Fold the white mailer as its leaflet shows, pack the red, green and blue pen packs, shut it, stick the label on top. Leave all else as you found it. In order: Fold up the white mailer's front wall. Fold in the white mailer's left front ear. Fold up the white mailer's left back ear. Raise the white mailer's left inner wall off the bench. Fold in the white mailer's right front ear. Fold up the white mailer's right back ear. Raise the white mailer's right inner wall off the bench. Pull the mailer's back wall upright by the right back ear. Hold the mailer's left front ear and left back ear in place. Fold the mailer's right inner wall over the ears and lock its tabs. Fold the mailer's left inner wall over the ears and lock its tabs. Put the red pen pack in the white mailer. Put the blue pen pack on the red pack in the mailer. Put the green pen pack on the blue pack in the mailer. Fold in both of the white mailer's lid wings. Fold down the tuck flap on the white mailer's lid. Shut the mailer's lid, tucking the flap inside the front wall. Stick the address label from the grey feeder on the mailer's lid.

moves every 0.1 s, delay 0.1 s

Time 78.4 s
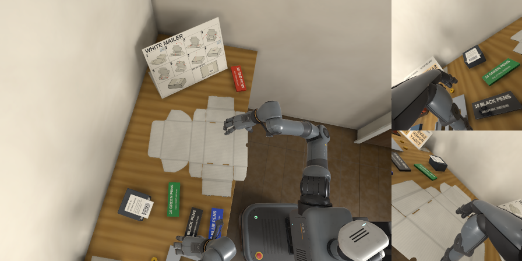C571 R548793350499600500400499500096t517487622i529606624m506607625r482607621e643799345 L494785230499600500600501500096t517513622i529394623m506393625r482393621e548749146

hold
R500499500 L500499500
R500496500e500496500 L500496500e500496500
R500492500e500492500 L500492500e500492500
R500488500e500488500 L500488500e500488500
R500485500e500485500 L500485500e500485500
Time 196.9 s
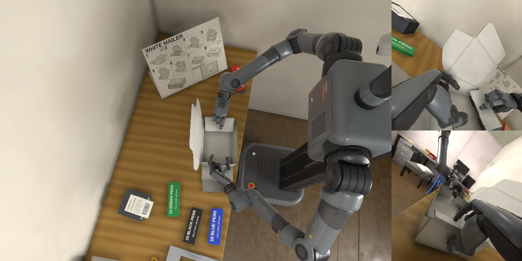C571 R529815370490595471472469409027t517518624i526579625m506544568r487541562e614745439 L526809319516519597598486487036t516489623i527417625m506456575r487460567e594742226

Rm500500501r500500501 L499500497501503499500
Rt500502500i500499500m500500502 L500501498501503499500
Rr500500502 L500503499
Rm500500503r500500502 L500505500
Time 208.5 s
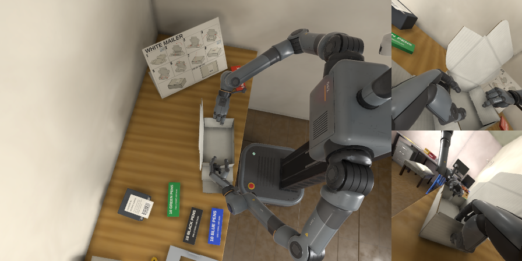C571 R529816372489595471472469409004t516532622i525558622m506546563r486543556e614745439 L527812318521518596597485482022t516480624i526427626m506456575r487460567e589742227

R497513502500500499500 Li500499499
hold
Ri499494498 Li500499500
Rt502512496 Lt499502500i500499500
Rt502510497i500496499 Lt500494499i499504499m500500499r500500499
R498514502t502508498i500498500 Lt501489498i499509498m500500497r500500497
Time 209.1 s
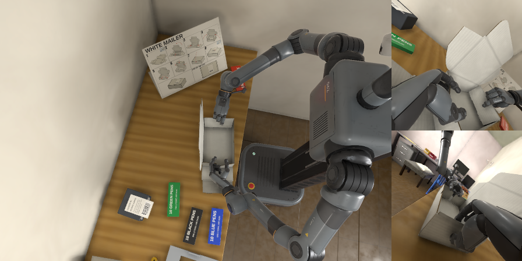C571 R529816372489595471472468409004t516531622i525558622m506546562r486543556e614745439 L527812318521518596597485482021t517479623i526428625m506456575r487460567e589742227

R498515502t502507498i500499500 L502512499t500490498i499509498
R498516502t502506499i500500501 L499510499t499497500i500504500m500500497r500500497
R499517502t501505499i500501500 Lt497502500i500498501m500500497r500500497
R499518502t501504499 L497508499500500498500t496504501i500495502m500500497r500500497
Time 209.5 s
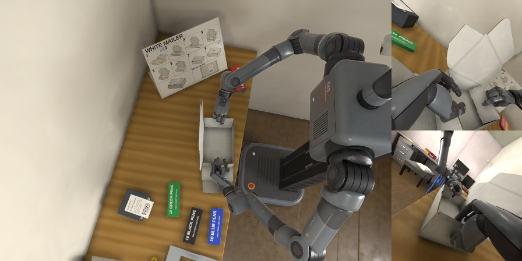C571 R529816372488595471472468409006t516531622i525560623m506546562r486543556e614745438 L528813318521518596597483482007t521470622i525439623m506456571r487460563e590742227

R499519502i500501500 Lt496505501i500493502m500500497r500500497
Lr500499499
L497508499t497504501i501493501m500500501r500499501
Rt501504500i500500501 Lt497504500r500500502
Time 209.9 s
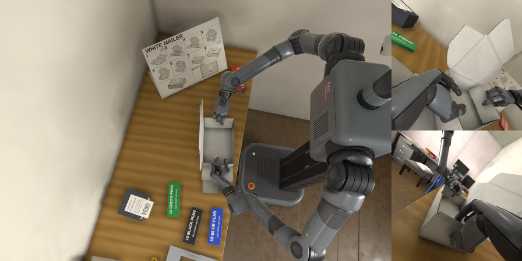C571 R529816372487595471473468409007t516530622i525561622m506546562r486543556e614745438 L528813317521518596597483482010t520473623i525437624m506456568r487459561e589742227

Lm500500503r500500502
Lt496504500r500500502
Lm500500502r500500502
Rt501506499i500497499
R500520503t502516495i499488495m500498504r500499501 Li500493501m500500502
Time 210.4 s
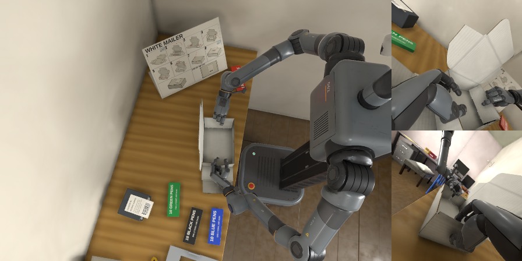C571 R529816372487595471473468409007t516530623i525562623m506546562r486543556e614745438 L528813317521518596597484482012t521474623i525436624m506456571r487459564e589742227

Rt503526490i498479490m500498503 Lr500500501
hold
R500521503t504527490i498479491m500499502r500501500
Rr500501499
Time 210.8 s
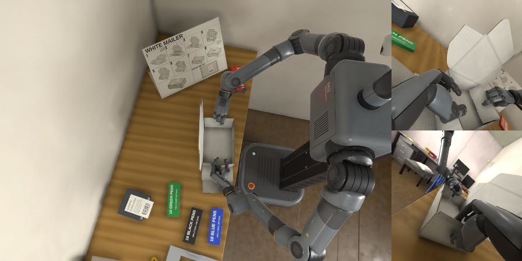C571 R529816372487595471473469409004t516532622i525558622m506546562r487542557e614745438 L528813317521518596597483482012t521474623i525436624m506456573r487459565e589742227

Rm500499501
hold
R500522503
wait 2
R500521502503500497500t504523491i499483492
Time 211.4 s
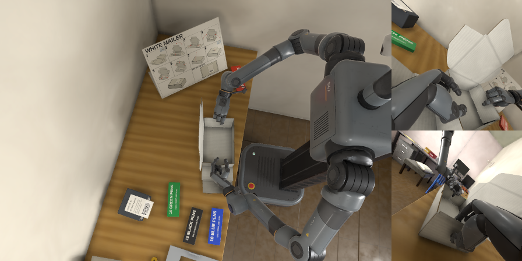C571 R529816372487595471473469409004t516532622i525558623m506547562r486543556e614745438 L528813317521518596597483482012t521474623i525436624m506456573r487459565e589742227

R500521502506500497500t504521492i499485493
R501520502507500496500t503519493i499486494
R501519502507500496500t503518494i499487495
R501519502507500497500t503517494i499488495
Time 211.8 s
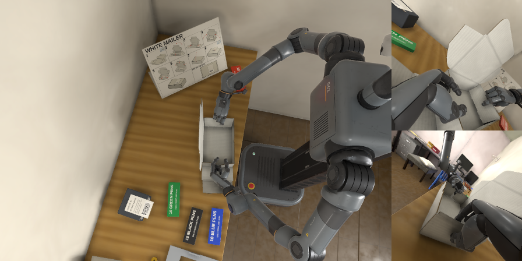C571 R529816372488597480472477407003t516533622i525558623m506546561r486543556e614744439 L528813317521518596597483482012t521474623i525436624m506456573r487459565e589742227

R501518501507500497500i499489495
R502518501508500497500t502516495
R502517501507500498500i499490496e496500499
R502516502505500498500t502515495
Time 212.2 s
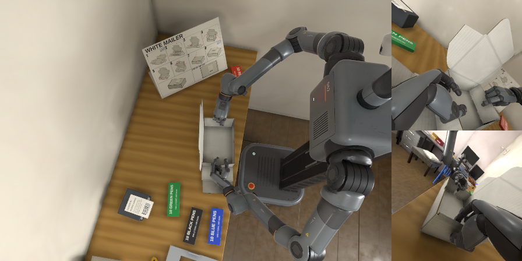C571 R529816372488599490472487405002t516533622i525558622m506546560r486543556e612744440 L528813318521518596597483482012t521474623i525436624m506456573r487459565e590742227

hold
R501516502
hold
hold
R501517502502500498500t503516495i499488496
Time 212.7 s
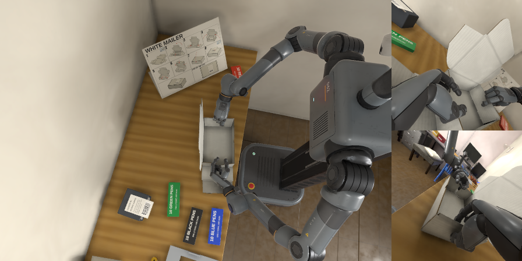C571 R529816372488599492471489405002t516533622i525558622m506546560r486543556e611743440 L528813318521518596597483482012t521474623i525436624m506456573r487459565e590742227

R501518502504500498500
R501518502504499497500
R501519502504499497500
R501520503505500498500
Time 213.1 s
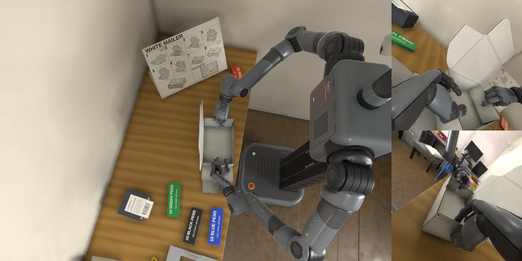C571 R529817372488599495472492404002t516533622i524557622m506546560r486543556e611743440 L528813318521518596597483482012t521474623i525436624m506456573r487459565e590742227

R502520503505500498500
R502521503504500497500
R501522503504500497500
hold
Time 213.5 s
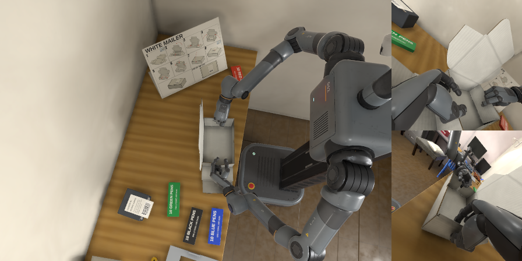C571 R529817372488599500471497404001t516533622i524556621m506546560r486543556e610743439 L528813317521518596597483482012t521474623i525436624m506456573r487459565e589742227

hold
Rt503521492i499486494
Rt505531486i498477488
Rt505533485i498476488
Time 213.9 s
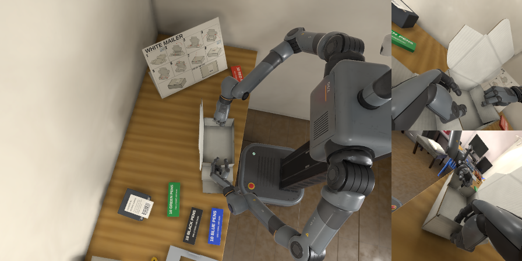C571 R529817372488599502471499404001t516533622i524556621m506546560r486543556e610744439 L528813317521518596597483482012t521474623i525436624m506456573r487459565e589742227

Rt506534484i498475487
R502519504
R502517504
R501515504
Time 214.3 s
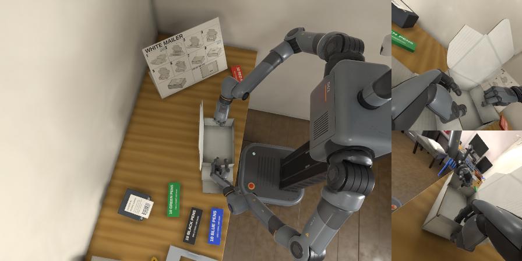C571 R529817372488599502471499404000t516534622i524555621m506546561r486543556e610744439 L528813318521518596597483482012t521474623i525436624m506456573r487459565e589742227

R501513503
R501511503
R501510503
hold
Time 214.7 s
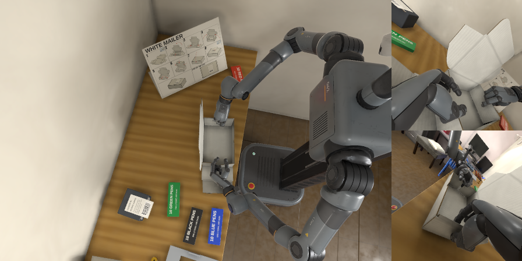C571 R529817372489599502471499404000t515534622i524556621m506546561r486543556e610744439 L528813318521518596597483482012t521475623i525437624m506456573r487459565e590742227

hold
R501512503t505527488i498480490 L498508497
R501514503499499498500t504521492i499485494
R501516503497499498500t503518494i499489496 L498507497500499497500
R501518504497500498500t503515495i499491497 L498507497
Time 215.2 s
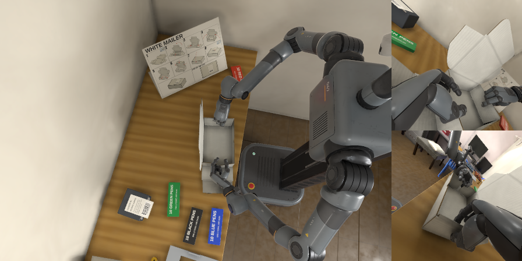C571 R529817372489599501472497404001t515534622i524556622m506546561r486543556e610743439 L528813317521518596597483482012t521475623i525436624m506456573r487459565e590742227

R501520504498500498500t503514496i499493498
R501522505498500498500t503512496i500495498
R501522505t503512497i500496499
Rt503511497i500497499
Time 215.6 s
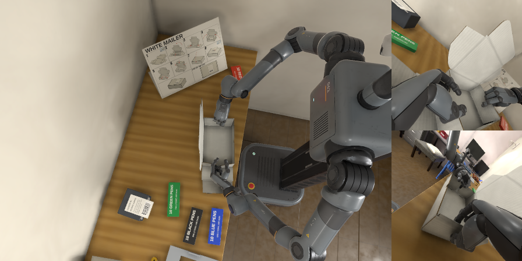C571 R529817372488599497472493404002t516532622i524555622m506546561r486543556e611743440 L528813317521517596597483482012t520475623i525435624m506456573r487459565e590741227

hold
R501522505499500497500t502511498i500498500
hold
Rt502511498
Rt503514496i500495498m500499503
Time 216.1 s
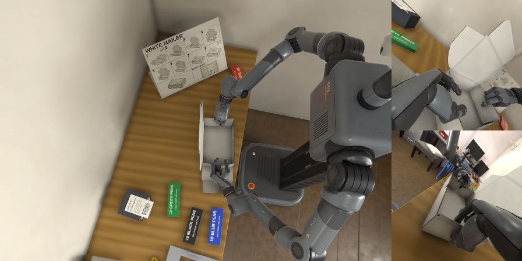C571 R529817372488599497472493404003t516531623i524555622m506546561r486543556e611743440 L528813317520517596597483483012t520475623i525435624m506456573r487459565e590741227

Rt504526490i499484492m500499504r500500501
R501522505500500497500t506535483i498476486
R501522505502500497500t506535483i498476486m500499503
R501522504504500497500
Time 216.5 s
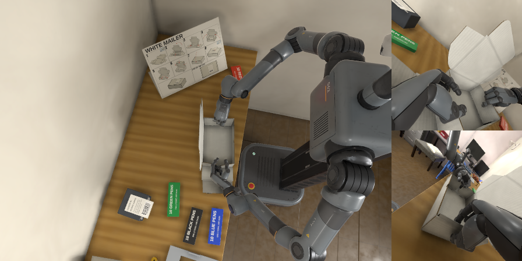C571 R529817372488599498472494404000t515533622i524553621m506546561r486543557e611743440 L528813317520517596597483483013t520474623i525435624m506456573r487459565e590742227

R502522504504500497500r500500499
R502522504504500497500
R502522503504500496500
R502522503504500497500
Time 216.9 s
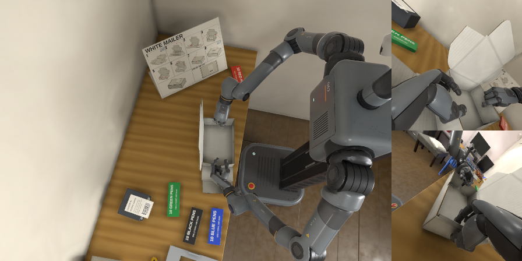C571 R529817372488599506471502404000t515534622i524553621m506545560r486543556e610744439 L528813317520517596597483483012t520474623i525435624m506456573r487459565e590741227

R502522503503500497500
hold
R502521504
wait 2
R502519504502500498500
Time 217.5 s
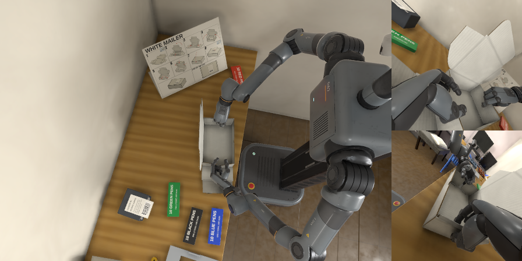C571 R529817372489599509471505404000t515534622i524553620m506545560r486543556e609744438 L528813317521517596597483483012t520474623i525435624m506456573r487459565e590741227

R503517504503500498500
R503515504504499497500
R502512504504499497500
R502510504504500498500
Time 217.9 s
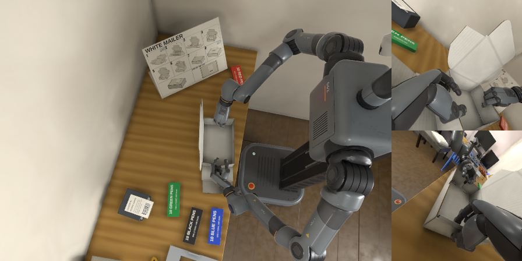C571 R529817372489599513471509405000t515535622i524553621m506545560r486543556e609745438 L528813317520517596597483483012t520475623i525436624m506456573r487459565e590742227

R502509504504500498500
R502508504503499498500
hold
hold
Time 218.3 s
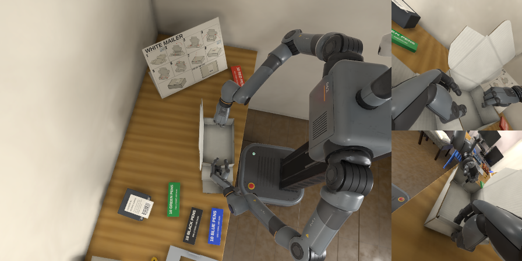C571 R529817372490598516471513405000t515535622i524554621m506545562r486543556e608745437 L528813317520517596597483483012t520475623i525436624m506456573r487459565e590742227

R502511505500500499500t505526489i498482491
R502513505499500499500t505522492i499486494m500500501
R502516505498500498500t504519493i499489495
R502518505498499498500t504517494i499491496
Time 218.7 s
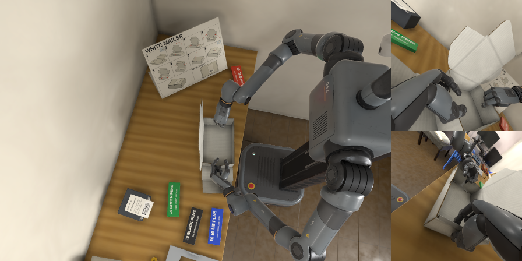C571 R529817372489598514471511405000t515534622i524554621m506545561r486543556e609745438 L528813317520517596597483483012t520475623i525436624m506456573r487459565e590741227

R502520505498499498500t504516495i500493498
R502522506497500498500t504515495i500494498
R502522506t503514496i499495499
Ri500496499
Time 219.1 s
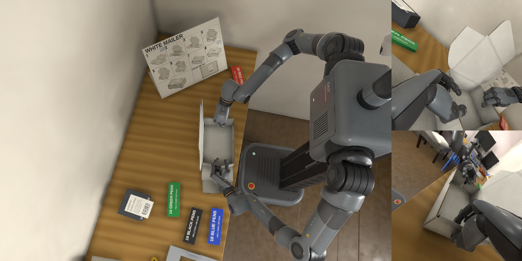C571 R529818372488599510471507404000t515533622i524553620m506546560r486543556e609745438 L528813317520517596597483483013t520475623i525435624m506456573r487459565e590741227

Rt503514496
R502522507i500497499
R502522506500499496500t503513497i500498500
R501519504504496493500t503511498i500500501
R500516502507492490500t503510498i500501501
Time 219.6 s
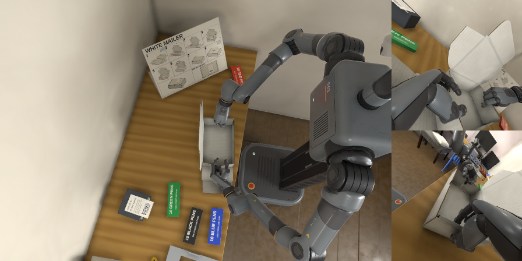C571 R529818372489599512473508404000t515532622i524553621m506545560r486543556e609745438 L528813317520517596597483483013t520475623i525435624m506456573r487459565e590741227

R498513500509490488500t503509498i500501501
R498511499510490488500t502508498i500502501m500500503
R499511498514492491500
R499511498517493495500t501508498
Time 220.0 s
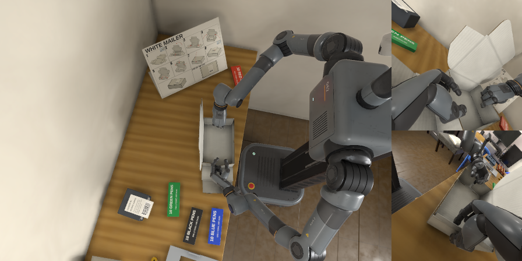C571 R529818371501597526488525404002t517532623i524554621m506545563r486543556e598743434 L528813317521517596597483482012t520475623i525436624m506456573r487459565e590741227

R499512499512496498500
R500512500505498499500i500503502
R500513501
R500514501
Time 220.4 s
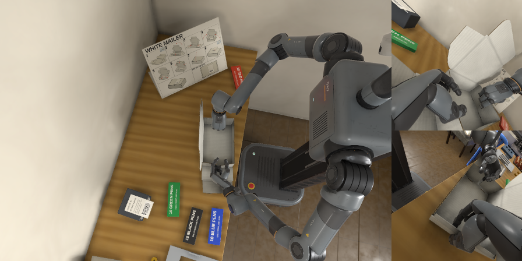C571 R529819371501592538494538408003t517529623i524553620m506545563r486543556e592743430 L528813317520517596597482483012t520475623i525436624m506456573r487459565e590741227

R500515501
R500516502
hold
R500513501
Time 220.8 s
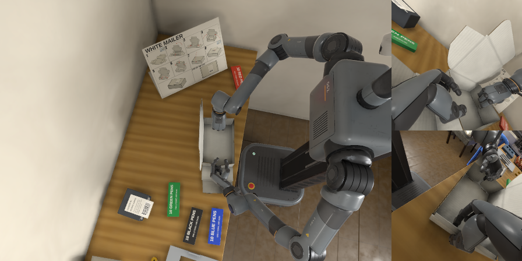C571 R529820371501592538494538408004t517529623i524553621m506545563r486543556e591743430 L528813317521517596597482483012t520475623i525436624m506456573r487459565e590741227

hold
R500513501
Rt501513498i500500501m500499501r500500501
Rt502525492i499490495m500499502r500499502
Rt504537484i498479488
R500511501t505537483i498479487m500501500r500500499
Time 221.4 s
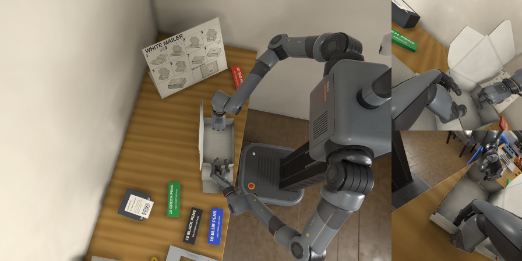C571 R529820371501592538494538408001t517531622i524552620m506544565r487542558e591743430 L528813317521517596597482483012t520475623i525436624m506456573r487459565e590741227

R500509501i498479488r500501499
R500507500m500500499
R500505500
R500503500
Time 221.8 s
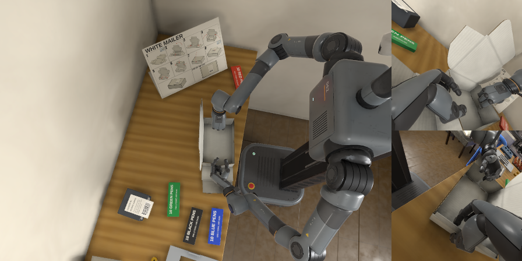C571 R529820371501593537493537407000t517532622i524553621m506545564r486543557e592743430 L528813317521517596597482482012t520475623i525436624m506456573r487459565e590741227

R501502500
hold
hold
Rt504531486i498479488m500500499r500500499
Rt504526490i499484492
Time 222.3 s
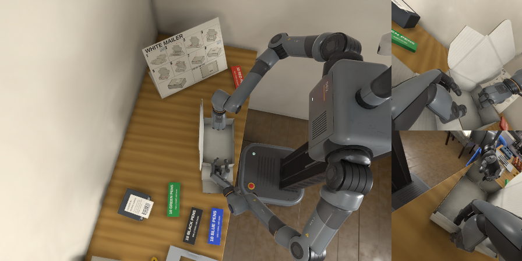C571 R529820372501593537493537407000t517533622i524553621m506545564r486543557e592743431 L527813317520517596597483483012t520475623i525437624m506456573r487459565e590741227

R500505499t503522492i499488494
R500507499t502520494i499490496
R500508499t502518495i499492497
R500510500t502517495i499494498
R500512500t502516495i500495498
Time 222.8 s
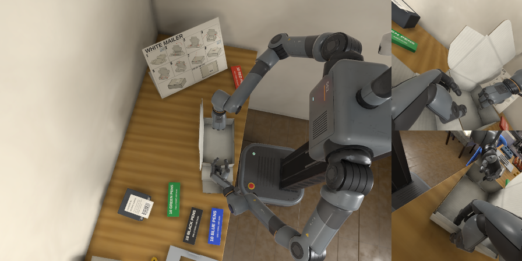C571 R529820371501593537493537407000t517532622i524553621m506545563r486543556e592743430 L528813317520518596597482483012t520475623i525436624m506456573r487459565e590741227

R500514500t502516496i500496499
R500516501t502515496
R500517501i500497500
R500517501t502515496
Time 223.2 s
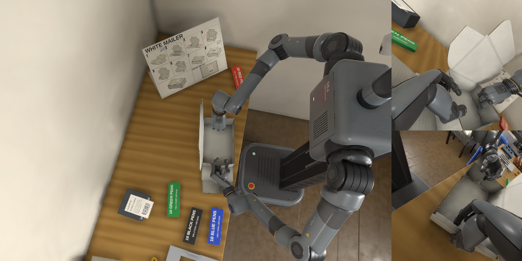C571 R529821371501593538493538408001t517531622i524553620m506545563r486543556e592743430 L528813317521517596597482483013t520475623i525436624m506456573r487459565e590741227

hold
hold
Ri500499501
R500517503
hold
R501517503502500498500
R501518503
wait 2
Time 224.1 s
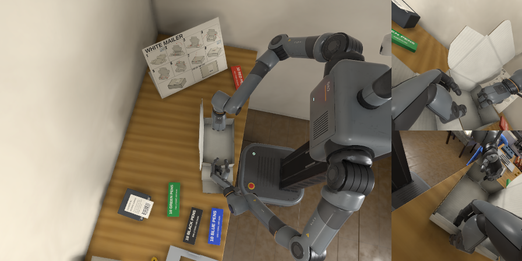C571 R529821371501593538493538408002t517529622i524551620m506545563r486543556e592744430 L528813317521517596597482483013t520475623i525435624m506456573r487459565e590741227

Rt502526492i499492496m500500501r500500501
R501518504t505537485i499481489
Rt505538484i499480488
hold
R502518504
hold
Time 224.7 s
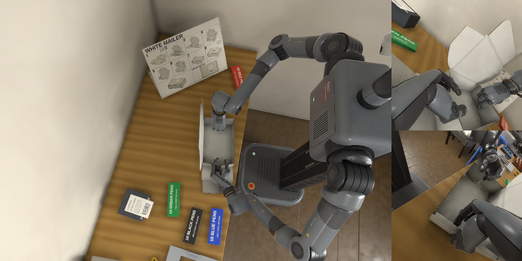C571 R529821371501593537493537407001t517530622i524551620m506545564r486543557e592744430 L528813317521517596597482483013t520475623i525435624m506456573r487459565e590741227

hold
R501515503t502520494i499490495
R501511502t501500500i500499500
R501508501t500499500i500501500
R500504500t500499500i500502501
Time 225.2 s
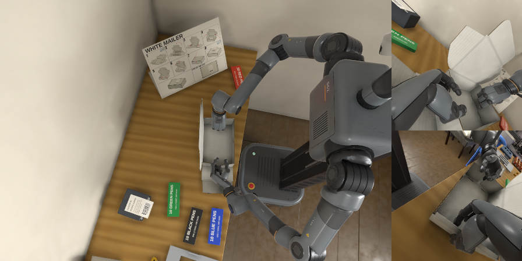C571 R529821371501593537493537407002t516529622i524551619m506545564r486543557e592744430 L528813317521517596597482482013t520475623i525436624m506456573r487459565e590742227

R499499501499501499500t500501500i500503501
R499494501495502500500
R499491501493502500500
R499491502491503501500i500501500
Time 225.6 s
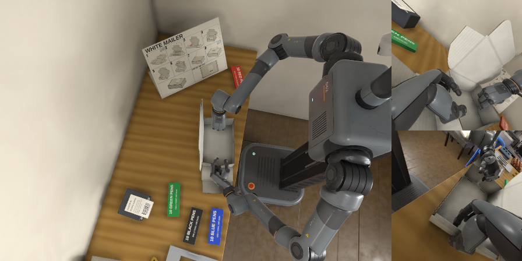C571 R529820371502594534492534406006t516527622i524554620m506545564r486543557e593743431 L527813317520517596597483483012t520475623i525436624m506456573r487459565e591741226

R499493502484506502500
R500496504477508503500i500498499
R500497506473509505500
R499497507472509505500t501503500i501508503m500498510r500497510
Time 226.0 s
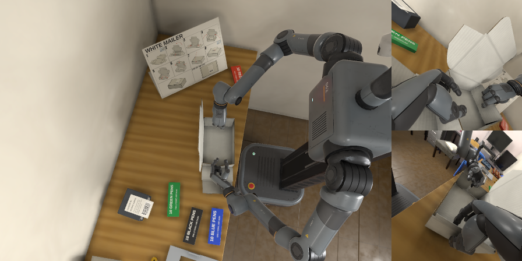C571 R529816370501599512485512402010t516525623i525557621m506546565r486543557e601743436 L527813316520517596597483483013t520476623i525436624m506456573r487459565e591741226

R499499507475508506500t502510499i500505502m500498508r500498508
R499501507478508506500t502513499i500501501m500498503r500499503
R499502504479508506500t502511499i500496499m500500497r500500497
R499504503481507506500m500500497r500500497
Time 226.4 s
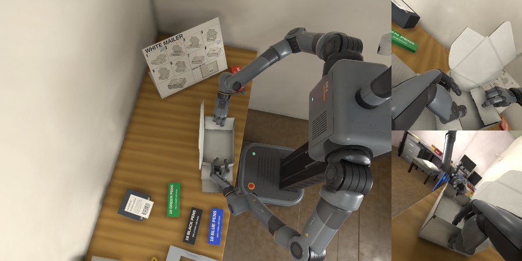C571 R530815371491597476474474407018t515520624i525565624m506545573r487541564e613744439 L527813317520517596597483483013t520476623i525436624m506456573r487459565e590741227

R499508503487505504500t503513498m500500497r500500497
R499511501m500500498
R499513499r500501498 L499508498
R498515498i500495499m500498499r500501498
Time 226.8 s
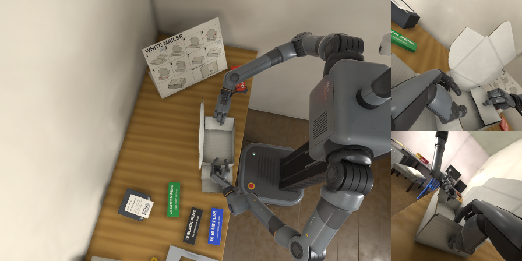C571 R530815372483590460470456415017t515522624i525565624m506547567r487541560e619748436 L527813317521518596597483482014t520476623i525435624m506456573r487459565e590741227

R499517498i500496499
R499519499r500501499
R499519499
hold
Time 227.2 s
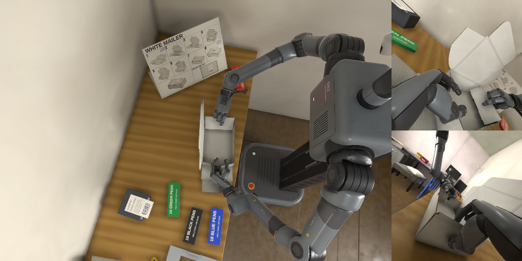C571 R529816372482590460470456415017t516523624i525564624m506548565r487542558e618748436 L527813317521517596597483482014t520475623i525434624m506456573r487459565e590741227

hold
R499520499
R500520500
R500521500
R500522500
hold
